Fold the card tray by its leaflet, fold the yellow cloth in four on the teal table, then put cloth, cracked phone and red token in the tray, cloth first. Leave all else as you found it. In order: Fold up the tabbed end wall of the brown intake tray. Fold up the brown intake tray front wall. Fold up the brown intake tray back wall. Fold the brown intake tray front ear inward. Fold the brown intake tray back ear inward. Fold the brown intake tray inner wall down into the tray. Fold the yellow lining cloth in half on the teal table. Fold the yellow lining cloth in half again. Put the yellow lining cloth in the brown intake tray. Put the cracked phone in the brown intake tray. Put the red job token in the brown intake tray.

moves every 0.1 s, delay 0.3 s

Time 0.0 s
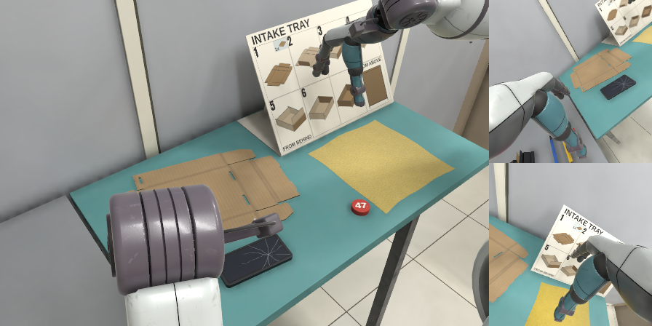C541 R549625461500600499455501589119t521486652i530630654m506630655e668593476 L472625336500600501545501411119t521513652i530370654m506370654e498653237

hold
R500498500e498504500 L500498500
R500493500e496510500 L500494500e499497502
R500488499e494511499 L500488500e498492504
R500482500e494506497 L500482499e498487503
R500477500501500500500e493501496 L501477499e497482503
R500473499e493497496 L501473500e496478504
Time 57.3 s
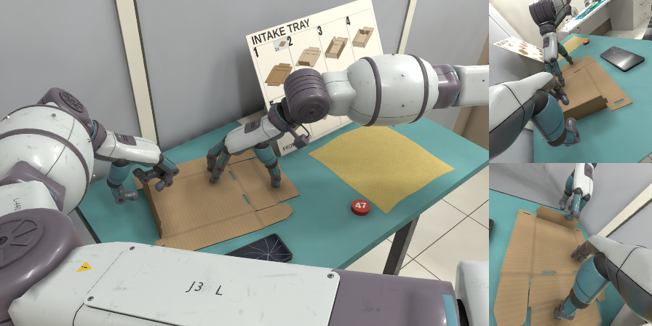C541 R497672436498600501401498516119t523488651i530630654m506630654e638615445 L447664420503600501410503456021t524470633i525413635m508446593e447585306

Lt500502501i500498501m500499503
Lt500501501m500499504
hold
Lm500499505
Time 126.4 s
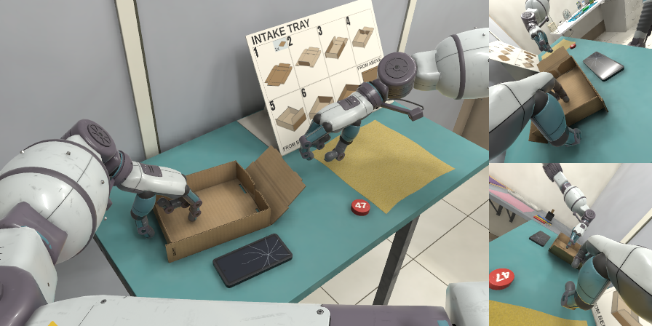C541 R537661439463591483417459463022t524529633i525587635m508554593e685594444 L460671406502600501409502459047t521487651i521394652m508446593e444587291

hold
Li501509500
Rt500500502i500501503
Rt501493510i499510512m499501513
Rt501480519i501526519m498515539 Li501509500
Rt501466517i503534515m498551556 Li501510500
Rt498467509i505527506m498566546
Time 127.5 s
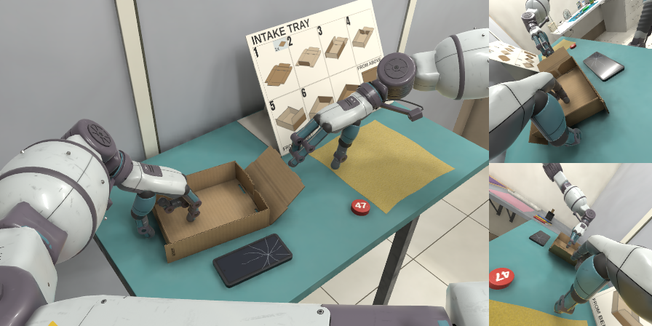C541 R537661439463591483417459463105t524492654i528626655m506609655e684594444 L461671406502600501409502459045t521487651i521399652m508446593e444587291

Rt500499500 Li501504501
Li501503500
Lt499500500i501502500
Rt502504501m500484501 Li501501500
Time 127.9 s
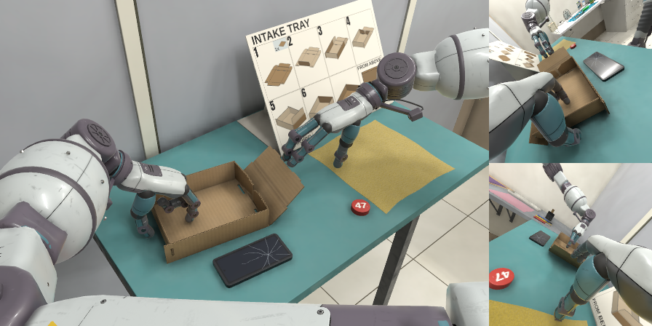C541 R537661439463591483417459463119t521486652i530630653m506629655e684594444 L460671406502600501409502459044t521487651i521401653m508446593e444586291

Rt502513503i501485504 Lt501500500
Rt502512503i501484504m500484501 Lt501500500i501501500
Rt501504501i500486503m500484499 Li500500501
Rt500497499i500492501m500485499
Rt500497499i500493500m500486499 Li500500501
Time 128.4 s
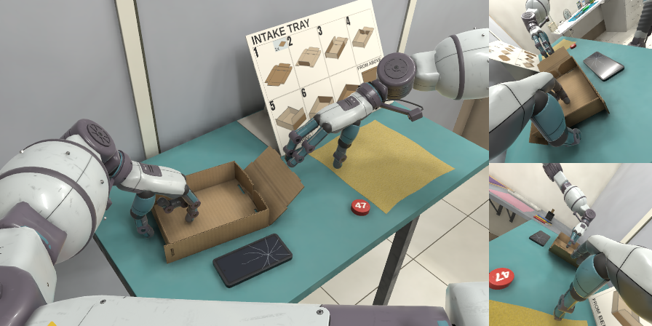C541 R537661439463591483417459463111t523490653i530627655m506617655e684594444 L460671406502600501409502458044t521487651i522400653m508446593e444586291

Rt500504500i500494500m500488499 Lt498500500i500499500
Rt502514501i500494500m500492500
Rt502517501i500493500
Rt502516500 Li500498500
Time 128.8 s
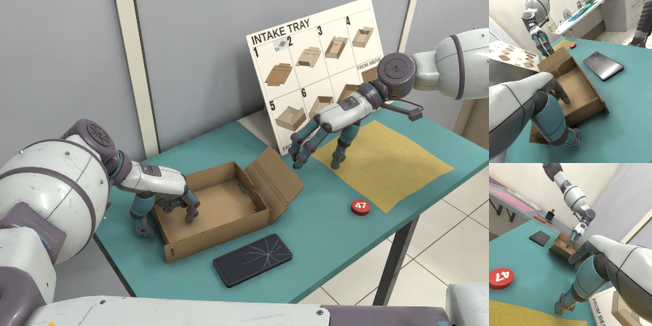C541 R537661439463591483417459463089t524495654i530610658m506599655e684594444 L460671405502600501409502458045t522487651i521399653m508446593e444586291

Rt502514499i500495499
Rt501512499i500496499 Li500498501
Rt501508499i500496499
R495502498500499500500t495495499i499515498m500499500 Li500498501
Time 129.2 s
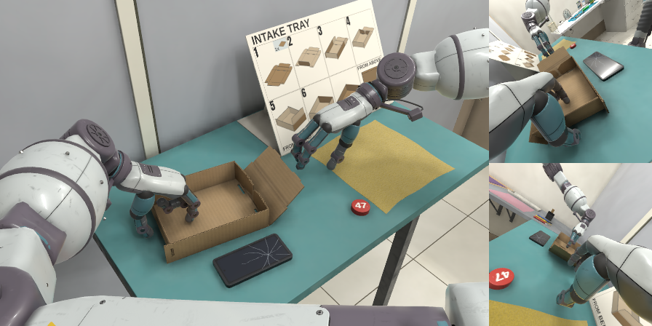C541 R537661439463591483417459463065t526512655i530602658m506592655e684594444 L460671405502600501409502458045t520487651i521399652m508446593e444586291

R489505494500498500500t494496499i499513498 Li500497501
R484505492t495500499i500507498
R483502492500499500500t498506500i500495499
R483497492i500491500 Li500496500
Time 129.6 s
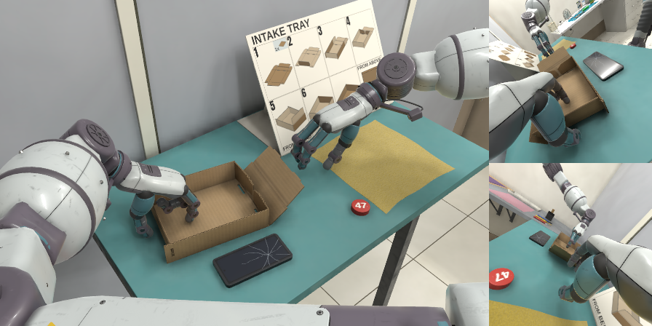C541 R536662439463591483417459462054t526521654i530600656m506591655e684594444 L460671405502600501409502458045t520487651i521399653m508446593e444586291

R484495493499500501500t500505500i500490500
R485495494i500490500e488499504
R484496493t500499500i500494500e488498504
R484494493500500501500t500506499i500498500m500498499e488500503
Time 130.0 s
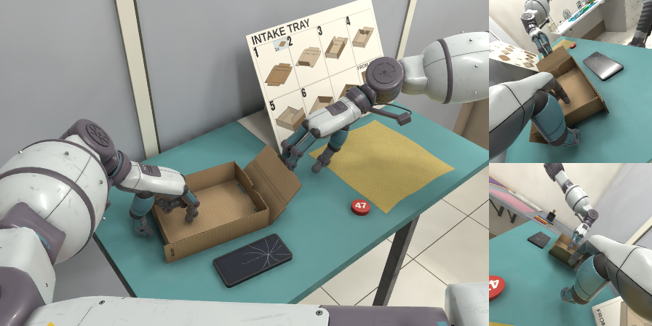C541 R529662436463591483418459461054t521523653i530604654m506591655e678597446 L460671405502600501409502459045t519487651i521398653m508446593e444586291

R485496494499500502500t501514497i500495499m500496498e489503502 Li500496500
R485496494499500502500t501520496i500491498m500494498
R485496494499500502500t501513498i500492499m500497500 Li500496501
R484495494499500503500t499488502i500500501m500505502
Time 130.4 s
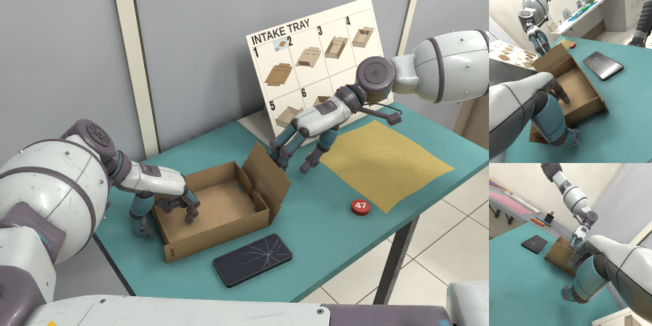C541 R523659433462591482418458461047t521525653i530595655m506590654e673597447 L460671405502600501409502459046t519487651i521398652m508446593e444586291

R484496494499500503500m500508502 Li500495501
R485497493499500502500m500508502
R485497494499500502500t500495501m500506501
R484498494499500503500
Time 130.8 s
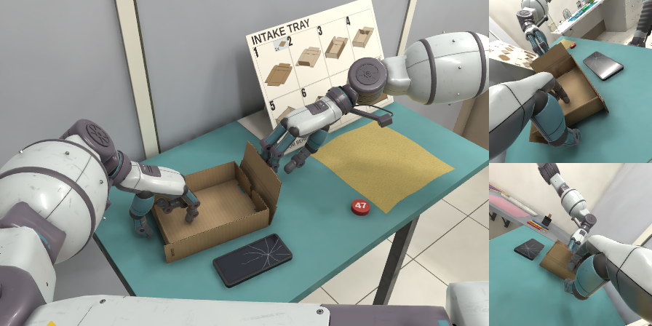C541 R518658430459589481419455462023t522542650i530587653m506584653e669598448 L460671405502600501409502458046t519487651i521398652m508446593e444586291

R484500494498500503500e488508500
R484502494498500503500
R484502493499500503500m500501500
R484505493499500503500
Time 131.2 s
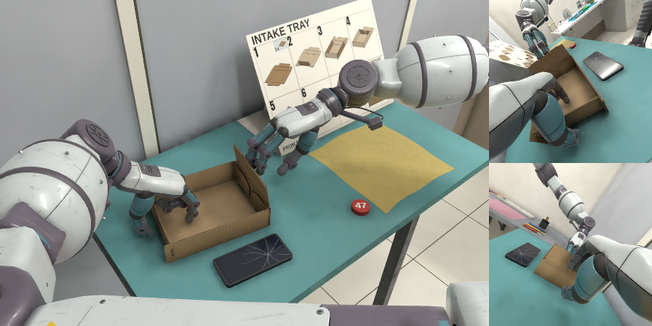C541 R511656427456587479421451462045t521525653i530590654m506592655e664601448 L460671405502600501409502458046t520487651i521398653m508446593e444586291

R484508493499500503500m500501501 Li500494500
R485511493499500502500i500504501
R486512494499500501500
R489512496i500504501 Li500494501
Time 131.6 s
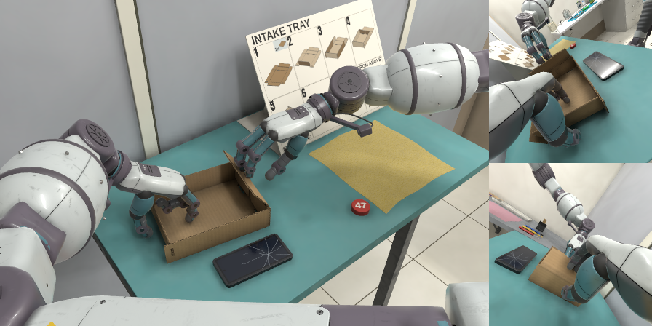C541 R504656424452584477424446464044t521525653i530587654m506592654e660606447 L460671405502600501409502458046t520487651i522398653m508446593e444586291

hold
Ri500499500
R499501500500500500500m500501500
Rm500499500
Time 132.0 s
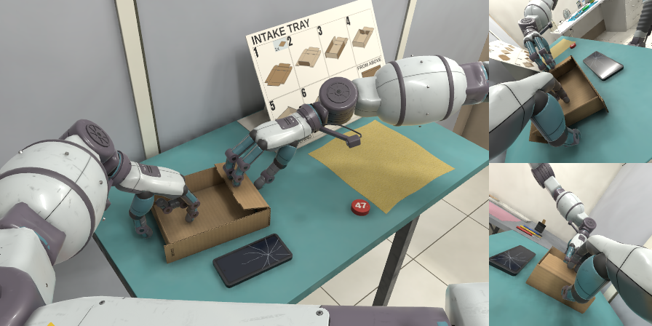C541 R498660421450583476425444464046t521525653i530591655m506592655e655611445 L460671405502600501409502458046t519487651i521397652m508446593e444586291

hold
hold
R498504500502500496500t500504500i500495500m500496500e493484508
R496507499504500491500t500505500i500493500m500495500
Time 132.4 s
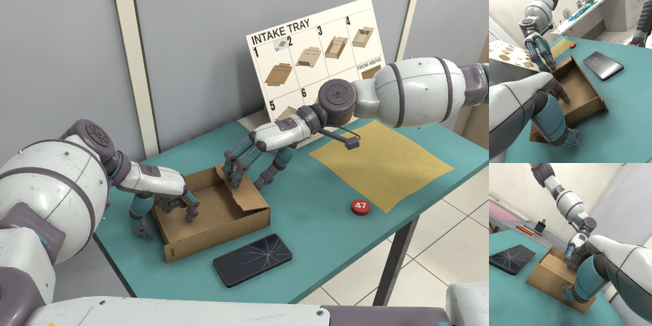C541 R498660421449583476425444464046t521525653i530591655m506592655e655612445 L460671405502600501409502458046t519487651i522398653m508446593e444586291

R495507500505500489500t500505500i500493500m500494500 Li499494500
R496508500505500489500t500499500i500493500m500494500
R497507500505500490500t500506499i500495499m500498499
R497507500505500489500t501507499 Li500494500
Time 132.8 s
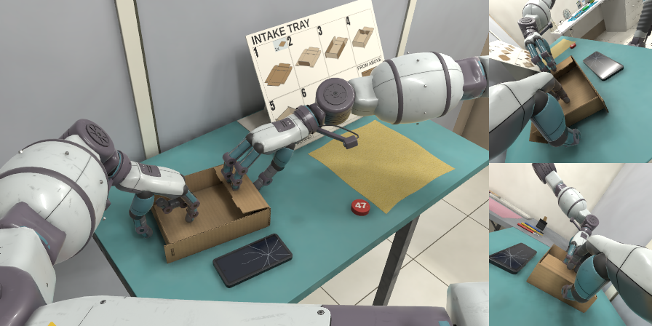C541 R498661421454586478422449463041t521527653i530587655m506590655e652606448 L460671405502600501409502458046t519487651i522398653m508446593e444586291

R498508500505500489500t501509499i500496499m500498499
R498508500505500490500i500495499
R499509500505500491500e480477505
R499508501504500492500t500504499e482481504
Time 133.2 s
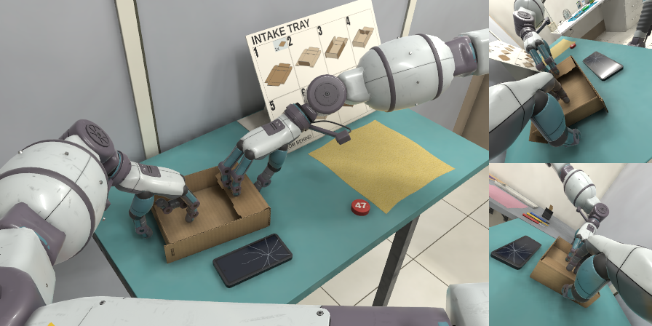C541 R497664421468594485416465460034t521530653i530583655m506586654e644593453 L460671405502600501409502458046t519487651i521397653m508446593e444586291

R499507500503499493500e485487502
R499508501503499494500
R500506501502500495500 Li500494500
R501505501502500496500
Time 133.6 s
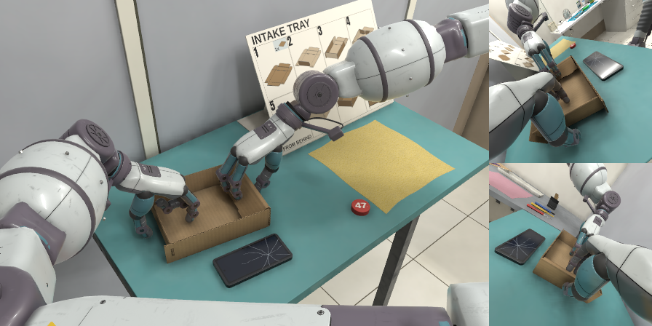C541 R498666421481598491412479458028t522533653i530580654m506584654e636583456 L460671405502600501409502458046t520487651i521397652m508446593e444586291

R501504501502500497500
R501503501501500497500
Rt500503500i500496499m500499500 Li500496501
R501502501501500498500t500504500m500498500 Li500497501
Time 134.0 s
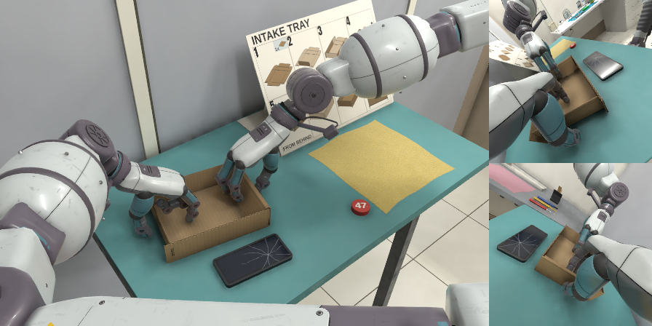C541 R498668421488599494411486457027t522535652i530580654m506584654e632580456 L460671405502600501409502458046t520487651i521397652m508446593e444586291

R502502501501500498500i500495499 Li500498501
R501501501501500498500t500504499i500494499m500498500 Li500498501
R501501501501499498500t501505499i500492499m500498500 Li500499501
R502501501501499498500t501506499i500491498m500497499
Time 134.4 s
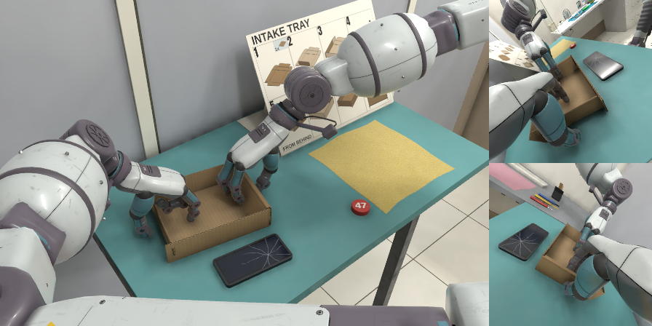C541 R499669422491599496410490457025t522536652i530580654m506583654e631579457 L460671405502600501409502459047t519487651i521394652m508446593e444586291

R502501501501500498500t501506499i500491498 Li500499500
R501501501500500498500t500507498i500490497m500497499 Li501500500
R501500501t500507498i500489497m500497500
Rt500508498i499488497 Li500502500
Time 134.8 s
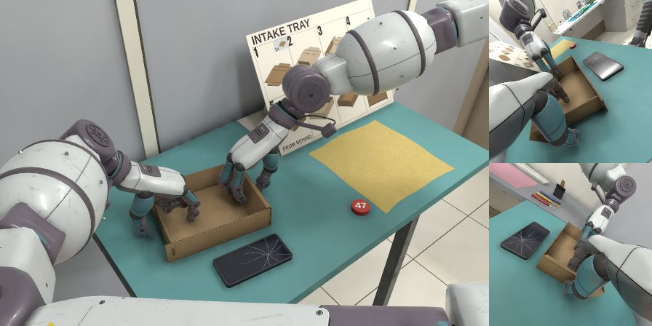C541 R499669422493600497410492457021t522539652i530579655m506581654e630577457 L460671405502600501409502459047t519487651i521395653m508446593e444586291

R500499501t501509498m500497500
R500498501t501511497i499487496m500497499 Li500503500
R500498501t501512497i500486496m500496499 Li500504500
R500498501t501513496m500495498
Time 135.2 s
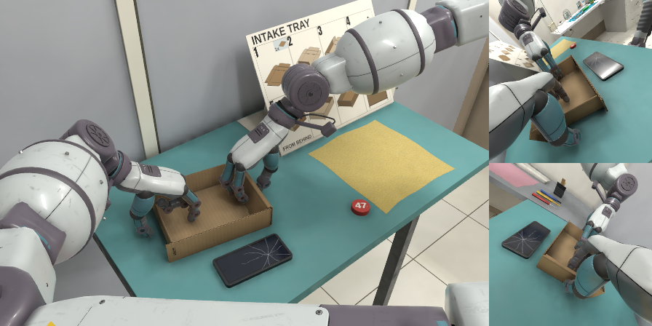C541 R500669422495600497410494457017t522540652i530578655m506578654e630577457 L460671406502600501409502459048t519487651i521394653m508446593e444586291

Rt501514496i500485495 Li501505501
Rt501515496i500484495
Rt501516495i499483494m501495498 Li501506501
Rt501517494
hold
R499500500t502518494i500482494m500494498 Li500507500
R498501500t502519494i500481494
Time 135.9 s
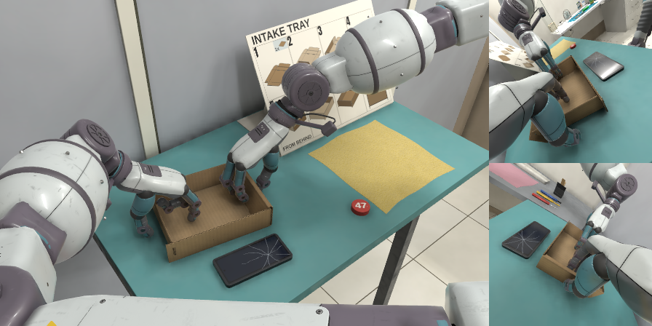C541 R500668422495600497410494457015t522541652i529577655m506577654e630577457 L460671406502600501409502459047t520487651i521395653m508446593e444586291

Li501507500
R499502500t502521493i500480493m500494498
Rt502523492 Li501507500
hold
Rt502525491i499479492m500494498
Li501508500
Rt502526490i499478491m500493497
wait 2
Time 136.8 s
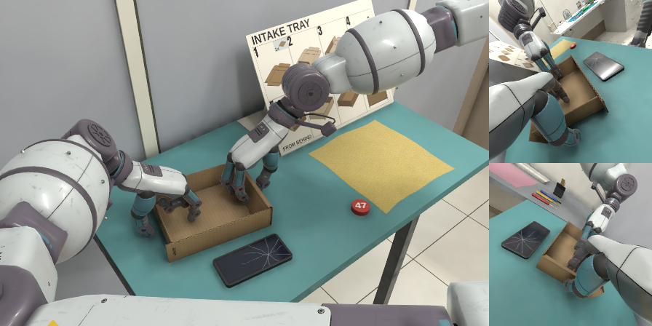C541 R500668422495600497410494457015t522541652i531576655m506576654e630577457 L461671406502600501409502459046t520487651i521396652m508446593e444586291

hold
hold
hold
R499498500 Li502509500
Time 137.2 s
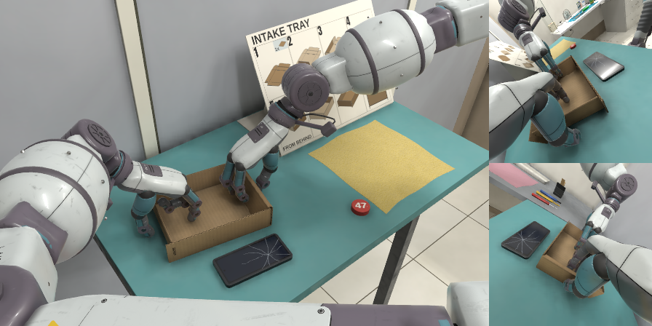C541 R500668422495600497410494457014t522541652i531576655m506576653e630577457 L461671406502600501409502459046t520487651i521396652m508446593e444586291

R499495500 Li502509501
hold
R499496500
Rt502525491i498480493m501495499
